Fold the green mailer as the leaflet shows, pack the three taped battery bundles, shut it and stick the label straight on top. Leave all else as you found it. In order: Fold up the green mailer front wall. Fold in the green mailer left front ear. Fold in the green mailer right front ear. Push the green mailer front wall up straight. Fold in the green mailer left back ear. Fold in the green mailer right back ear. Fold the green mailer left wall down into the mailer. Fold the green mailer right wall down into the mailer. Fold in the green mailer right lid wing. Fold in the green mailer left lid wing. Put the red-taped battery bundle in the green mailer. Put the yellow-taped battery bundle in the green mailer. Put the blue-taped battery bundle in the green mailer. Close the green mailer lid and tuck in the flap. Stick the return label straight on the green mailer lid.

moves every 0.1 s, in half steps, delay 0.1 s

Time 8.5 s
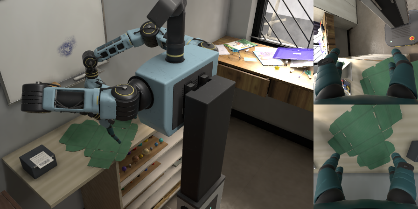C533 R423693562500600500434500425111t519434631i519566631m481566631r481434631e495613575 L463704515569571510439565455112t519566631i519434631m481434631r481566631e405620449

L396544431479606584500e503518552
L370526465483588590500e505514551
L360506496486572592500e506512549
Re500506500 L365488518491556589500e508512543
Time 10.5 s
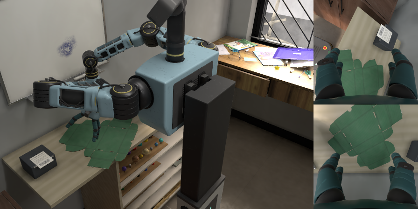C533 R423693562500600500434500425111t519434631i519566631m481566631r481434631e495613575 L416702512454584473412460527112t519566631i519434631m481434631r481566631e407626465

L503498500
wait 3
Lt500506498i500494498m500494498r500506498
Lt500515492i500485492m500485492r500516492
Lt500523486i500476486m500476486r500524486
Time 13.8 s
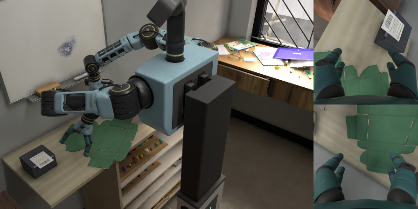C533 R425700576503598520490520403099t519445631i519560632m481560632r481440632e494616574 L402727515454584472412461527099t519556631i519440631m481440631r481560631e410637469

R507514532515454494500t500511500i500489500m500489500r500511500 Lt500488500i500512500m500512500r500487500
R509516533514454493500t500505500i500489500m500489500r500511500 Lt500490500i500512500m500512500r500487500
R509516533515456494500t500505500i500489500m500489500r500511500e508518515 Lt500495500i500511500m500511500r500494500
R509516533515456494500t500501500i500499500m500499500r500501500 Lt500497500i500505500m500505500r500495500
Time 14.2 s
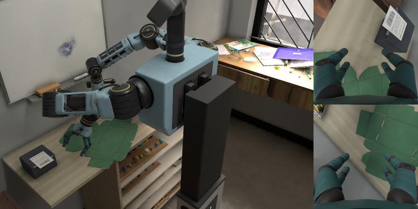C533 R426702581500596528516528405075t519456631i519547631m481547631r481453631e495616575 L402729515454584473412460527072t519542631i519454631m481454631r481545631e411639469

R509516533515456494500t500509499i500491500m500491500r500509500 Lt500499500i500501500m500501500r500498500
R509514533512454495500t500503500i500497500m500496500r500504500e513510519 Lt500495500i500506500m500506500r500492500
R509516533514454493500t500507499i500487499m500487499r500513499e516518521 L501498498499500502500t500499500i500502500m500502500r500497500
R509516533515454494500t500498500i500499499m500499499r500501499 Lt500496500i500506500m500506500r500494500
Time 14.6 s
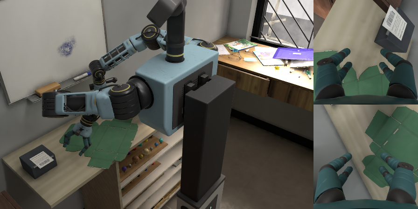C533 R426705587495594535541534415063t519461631i519541632m481540632r481460632e497618578 L402729515454584473412460527064t519539631i519459631m481459631r481540631e410639469

R509516533515454494500i500501500m500501500r500499500 Lt500502500i500499500m500499500r500501500
R509516533514456496500i500504500r500496500e513512519 L503498500i500499500m500499500
R507516532512456495500e522516524
R509516533514456496500e519518524
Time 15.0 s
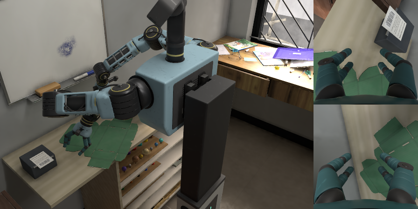C533 R427708593488591540562538431063t519460631i519540631m481539631r481461631e499620582 L402729515453584472412460527063t519540631i519460631m481460631r481539631e411639469

R509516533515454494500e521522525
R509518533515454494500e520520522
R507520535515454494500e523524519
R506524534514454493500e522526521 Le500496503
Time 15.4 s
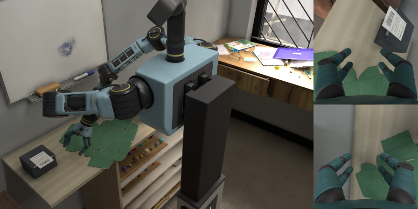C533 R428711598481588543579540453064t519460631i519540631m481540631r481460631e503622586 L402729515453584472412460527064t519540631i519460631m481460631r481540631e411639469

R502530535514456493500e523530516
R497536534514456496500e512536510
R490550531513462497500e501548498
R481560526510470498500e497562487
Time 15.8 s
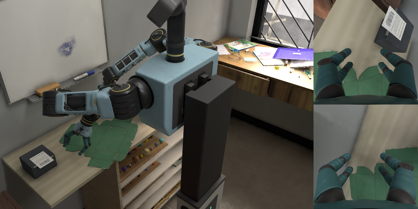C533 R427716605473586544589540478064t519460631i519540631m481540631r481460631e506627589 L402729515453584472412460527064t519540631i519460631m481460631r481540631e411639470

R473570519e482576469
R471570513
R478552505
hold
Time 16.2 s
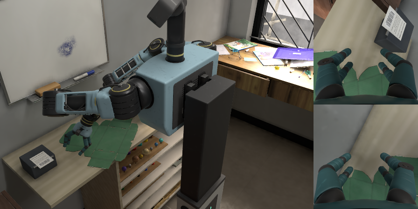C533 R423727608470585543591539488064t519460631i519540631m481540631r481460631e505637585 L402729515453584472412460527064t519540631i519460631m481460631r481540631e411639470

hold
hold
hold
hold
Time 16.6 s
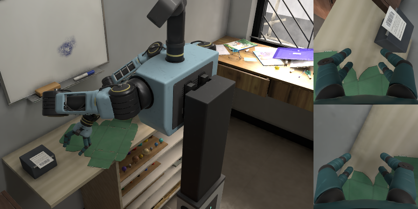C533 R422730608469585544591539488064t519460631i519540631m481540631r481460631e503641583 L402729515453584472412460527064t519540631i519460631m481460631r481540631e411639470

hold
hold
R504498498
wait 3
R505536497 L504538498
R508570496 L507572498
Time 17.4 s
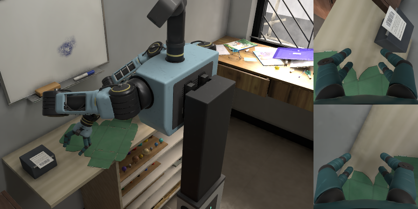C533 R422730608469584544591540488064t519460631i519540631m481540631r481460631e503641583 L402729515453584472412460527064t519540631i519460631m481460631r481540631e411639470

R511582496 L511582496
R515564497 L514564496
R519536495 L519536495
R529516493 L524516494503502500500
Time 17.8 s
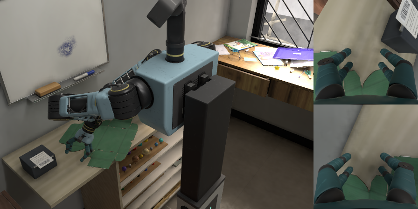C533 R423741608469585543591539488064t519460631i519540631m481540631r481460631e502649577 L403741515453584472412460527064t519540631i519460631m481460631r481540631e414646473

R546510489500506500500m500503500 L522508495501508498500
R558506486500512500500m500507500e535492542 L518506497500514500500m500492501
R568504484500518500500m500511500 L513504497500518500500m500489501
R574502481500520500500m500513500 L508502499499520502500m500486501
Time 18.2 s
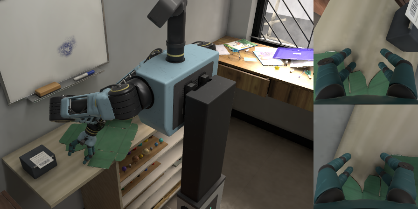C533 R428742606470584544591540486064t519460631i519540631m481532630r481460631e505648581 L406742514453584474413460529064t519540631i519460631m481469630r481540631e414646473

R578502479500524500500m500515500 L506502499500524500500m500483501
R583502475500526500500m500516500 L504502501500526500500m500481501
R588504472500528500500m500516500 L506502502500528500500m500480500
R592504468501528498500m500516500 L507502504499528502500m500478500
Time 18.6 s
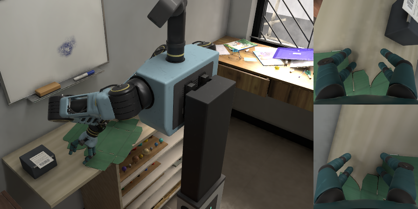C533 R440742603475584548588540475064t519460631i519540631m481535630r481460631e511646588 L406742515450584481417460540064t519540631i519460631m481469631r481540631e413645471

R593506466501530498500m500517500 L509504505497530500500m500477499
R593506466501530498500 L510504506497530500500m500476499
R589506465498528499500m500517500 L512506507500528500500m500475499
R584506465500526497500m500518500e522504511 L514506509500526500500m500475498e501494506
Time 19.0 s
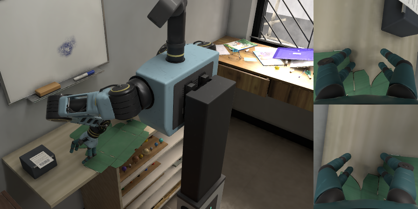C533 R455742598483584551583540461064t519460631i519540631m481537630r481460631e517645592 L407742516447584488425460553064t519540631i519460631m481466631r481540631e413644471

R577506468501524498500m500519500e519506508 L514506509500524500500m500474498
R567508470501520498500e512504505 L514506509500520500500m500473498
R555508475501516498500m500519500e510506503 L513506506500516500500m500474498
R542508481501512498500 L512508505500512500500m500473498
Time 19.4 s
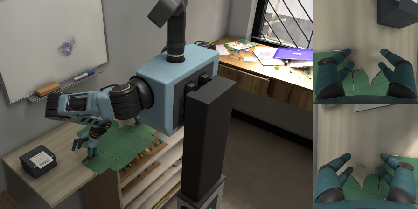C533 R467742592490585553577540450064t519460631i519540631m481538631r481460631e521645595 L408742517446584496433460562064t519540631i519460631m481464630r481540631e412643471

R530508489501508498500m500521499 L510508503m500473497
Lm500473497
R511508499m500523498 Lm500472497
hold
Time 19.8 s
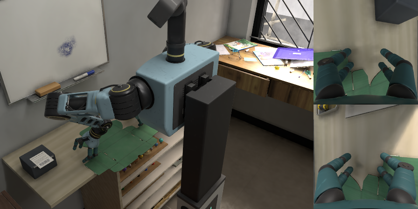C533 R471742590493585553574540446064t519460631i519540631m481537631r481460631e522645595 L409742518447585498436461566064t519540631i519460631m481462631r481540631e412642471

Rm500524498
Rm500525498 Lm500472496
R506504502 L506506499m500472496
R502496504m500526497 L500498503
R499472507m500526497 L496472505m500472496
R498434509m500524496 L496436505500500503500m500474496
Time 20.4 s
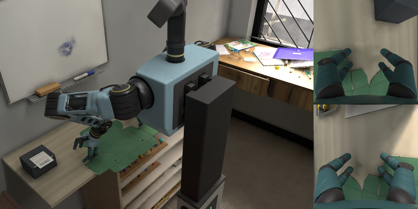C533 R471741590494585553574539445064t519460631i519540631m481540632r481460631e522645595 L409741519447585498436461566064t519540631i519460631m481458631r481540631e412642471

R498422506m500514497 L495422503m500484497
R499438502m500489501 L499438502m500513502
Rm500481502 Lm500523503
Rm500480502 Lm500523503
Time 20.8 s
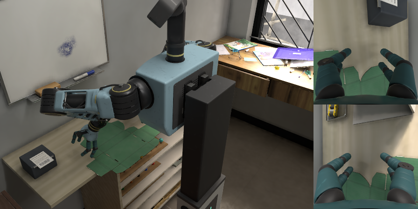C533 R471731591494585553574540446064t519460631i519540631m481561629r481460631e525640598 L408731520446584499436460566064t519540631i519460631m481436628r481540631e410636469

Lm500515501
hold
hold
hold
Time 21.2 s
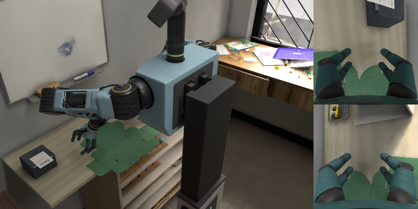C533 R471730591494584553574539446064t519460631i519540631m481542631r481460631e525639598 L408730520446584498436460566064t519540631i519460631m481458631r481540631e410636469

hold
Rm500499500 L500500497
hold
hold
R492502488495486496500t500495500i500505500m500505500r500495500 L528506485503502497500t500512500i500488500m500488500r500512500e500500500
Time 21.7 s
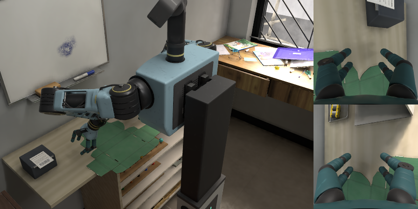C533 R471730591494584553574540446064t519460631i519540631m481541631r481460631e525639598 L408730520446584498436460566064t519540631i519460631m481460631r481540631e409636468

R482504475492472491500 L557512469505502494500t500524500i500476500m500476500r500524500
R475506464490460487500r500495500 L579516459506502492500t500531495i500467494m500467494r500533494
R474506460489454485500m500502500 L587520455506502492500t500537486i500460485m500460485r500540485
R473508457489454485500 L587520455506502490500t500533482i500465481m500465482r500535481
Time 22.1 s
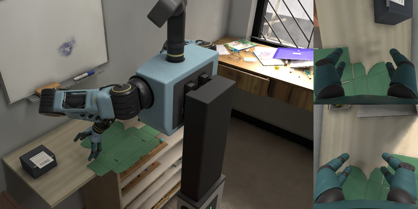C533 R468731588491587549584533456073t519455631i519544631m481545631r481456631e523639598 L416732515448586501436460566112t519566630i519436630m481436630r481564630e409636468

R472508458487454487500 L590522455506502490500m500476485
R472508458487454487500e476490491 L588520457506500490500i500487491r500513491e507528498
R471506460487454487500 L588522457508502491500t500503497e510530503
R471506460489454485500 L588520457506502492500
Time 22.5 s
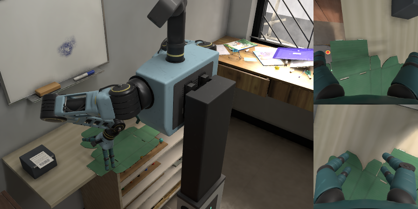C533 R463733581486591540595524478073t519455631i519545631m481545631r481455631e520638596 L431736508453588505434461565112t519594613i519408615m481406614r481591615e410641466

R471508460489454485500 L587520455506502492500
R472508458486454486500 L590520455506502490500
R474508460486454486500 L590520455506502490500
R472506458487454487500 L588522457506502490500e522544505
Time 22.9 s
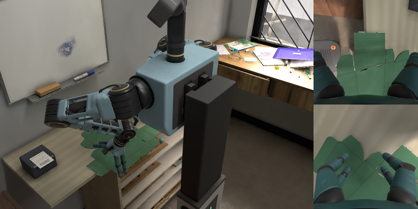C533 R458734574486594529599514502073t519455631i519545631m481545631r481455631e516636594 L445739501457590509433462564112t519595613i519405613m481406613r481595613e412647467

R471506460487454487500 L588520457506502490500e525546508
R471506460487454487500 L587520455508502491500e528546507
R471508460487454487500 L587520455508502491500
R471508460487454487500 L588520457508502491500e535548514
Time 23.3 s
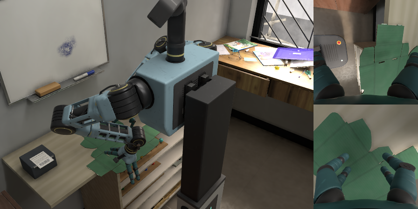C533 R453736567487597519596507528073t519455631i519545631m481545631r481455631e512636592 L459743494462592513432463563112t519595613i519405613m481406613r481595613e416655468

R471508460489454485500 L590520458505502491500e540542533
R471506460489454485500 L592520468506502490500e549536551
R472508458489454485500 L593518479506502490500e556534555
R471510460487454487500 L595518499506502490500e560536547
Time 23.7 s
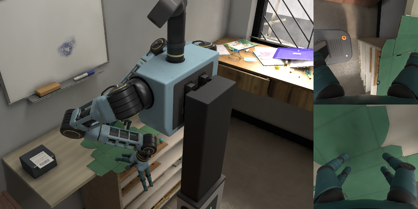C533 R448737561492599510586502551073t519455631i519545631m481545631r481455631e507638587 L474746488467593517431464563112t519595613i519405613m481406613r481595613e423662472

R472514461487454487500 L595514514506502490500
R475534464489460488500 L595512527506502490500
R482554472492468491500 L590516533506502492500
R488560480494480495500 L575538544505502494500
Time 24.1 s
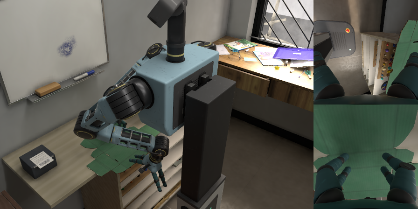C533 R443741554499600502571500571073t519455631i519545631m481545631r481455631e502642581 L489749491472594521430465562112t519595613i519405613m481406613r481595613e433669479

R495552491 L559562552
R500532497 L540584555
L523592553e551524511
L488578558e525508511
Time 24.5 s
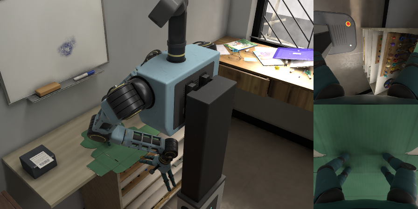C533 R442747553500600500566500575074t519455631i519546631m481545631r481455631e500648576 L499759499473594522430465562112t519595613i519405613m481406613r481595613e444675481

L458550559e495490512
Rt500499501m500500501 L453496547
Rt500498501i500499501r500499501 L467446527
L480412515
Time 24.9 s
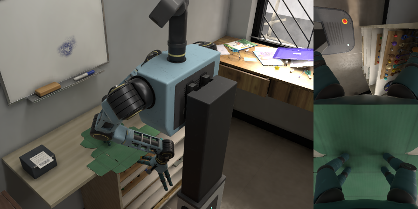C533 R442747553500600500566500575074t519456631i519546631m481546631r481456631e500648575 L495765507474594522429465562112t519595613i519405613m481406613r481595613e446675483

Rr500498501 L484400513
L477398518
R503522500 L472398524e455450517
Rt500497500 L464402530e453444516
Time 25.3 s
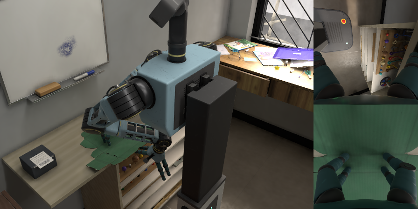C533 R442746553500600500566500575074t519456631i519546631m481545631r481455631e500648576 L492750509475594523429466562112t519594613i519405613m481406613r481594613e438669485

Rr500498500 L456408537
Rr500497500 L448414543r500501499
L442422548t500501498
Rm500499501 L437432554t500502498
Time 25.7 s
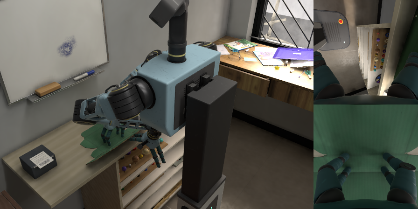C533 R442746553500600500566500575074t519455631i519546631m481545631r481455631e500648575 L485735515475594522429466562112t519593614i519405613m481406613r481594614e430659486

Ri500498501 L432440560r500502498
Rt500496500 L426450563r500503497
L427460562e466448490
L446474546r500500499
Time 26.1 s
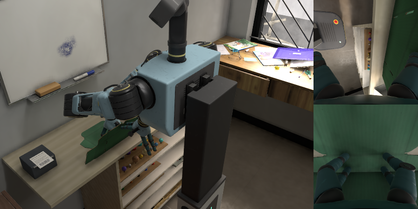C533 R442746553500600500566500575074t519455631i519545631m481545631r481455631e500648575 L474725525474594522429466562112t519594613i519405613m481406613r481594613e422650485

L474488522
Rm500500501r500497500 L513508487
L546524458r500503498
L566540440
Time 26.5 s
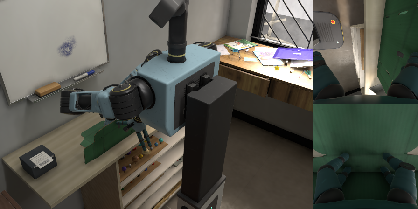C533 R442746553500600500566500575074t519455631i519545631m481545631r481455631e500648576 L471724528474594522429466562112t519595612i519405613m481406613r481590616e420646484

L572552435
Rt500496499 L570564438
Rr500496500 L565568444e549558510
L543550461
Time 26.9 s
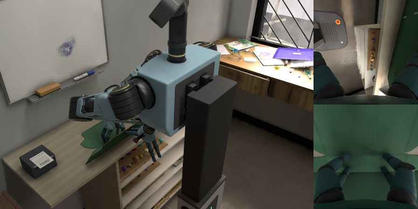C533 R442746553500600500566500575075t519454631i519545631m481545631r481455631e500648575 L483732517473594523429465562112t519595612i519405613m481406613r481595613e426655486

Rt500500501m500500501 L524528478t500499500
Rt500503501r500496501
Ri500498500
Rt500501500m500499501r500499501
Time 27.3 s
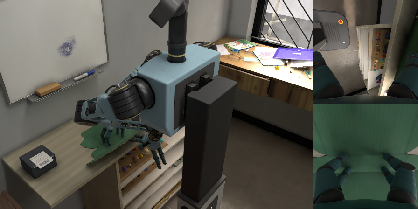C533 R442746552500600500566500575078t519452631i519546631m481546631r481456631e500648575 L487737513474594523429465562112t519590616i519405613m481406613r481594613e431660487

Rt500505500i500493500m500493500r500506500
Rt500508500i500487500m500487500r500512500 Lt500505496
Rt500510500i500485500m500485500r500513500
Rt500507500i500488500m500488500r500509500 L495500503
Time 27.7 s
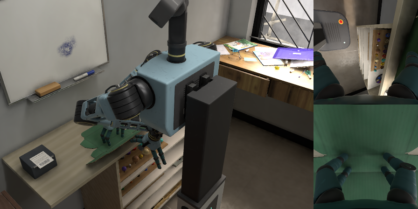C533 R442747552500600500566500575075t519454631i519546631m481546631r481456631e500648575 L487737513474594523429465562112t519592615i519405613m481406613r481594613e431660487

Ri500492500m500491500r500506500
Rt500502501i500496501m500494501r500504501
Rt500501501i500498501m500496501r500503501 Lr500500499
Rt500500501m500497501r500502501
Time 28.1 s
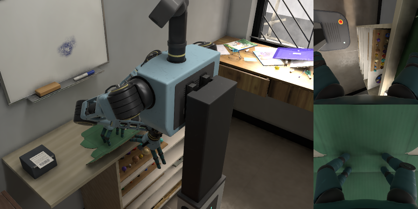C533 R442747552500600500566500575070t519457631i519543631m481545631r481457631e500648575 L487737514474594523429465562112t519594613i519405613m481406613r481594613e431660487

Rt500499500i500499500r500501500 L499502502
Rm500498500
R508510499i500500501r500499500 L508512494
R514486493 L529534475
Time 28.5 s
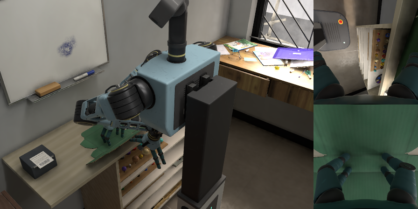C533 R442747552500600500566500575070t519457631i519543631m481545631r481457631e500648575 L487737514474594523429465562112t519594613i519405613m481406613r481591615e431660487

R525466482i500501501m500499501 L547558459
R540454468t500499500i500501500 L561578449
R553458458t500498500i500502499m500501500r500499500 L557590451
R559480451m500501500 L541602464e553548487
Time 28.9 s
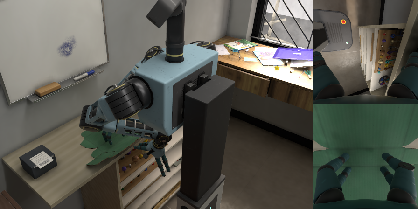C533 R445742550500600500566500575071t519456631i519544631m481544631r481456631e501645579 L493747508474594522429466562112t519594613i519405613m481406613r481591616e437667486

R554506454t500499500i500501500 L516604484
R538534467 L487598510
R522548480 L475576521
R512550489 L477546518
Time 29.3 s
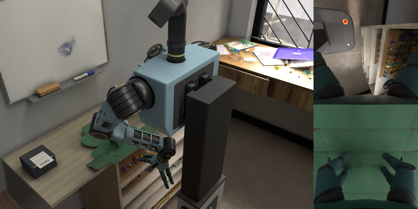C533 R453743543500600500566500575074t519455631i519545631m481545631r481455631e503643581 L496764506473594522429465562112t519594613i519405613m481406613r481591616e445674484

R508538494 L489512507
R505524497 L497480500
L499462502
Rr500499501 L497450503
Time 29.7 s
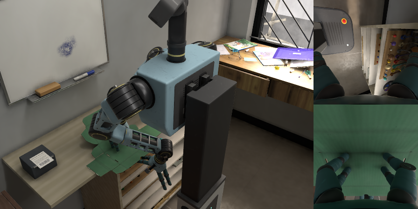C533 R454747542499600500566500575074t519455631i519546631m481546631r481455630e502646579 L494766507474594523429466562112t519594613i519405613m481406613r481591616e445674483

L492448506
Rt500499501 L488446511r500504497e476474514
Rm500499501 L482450516t500504497r500505496e474470515
L475454524t500504496r500505496
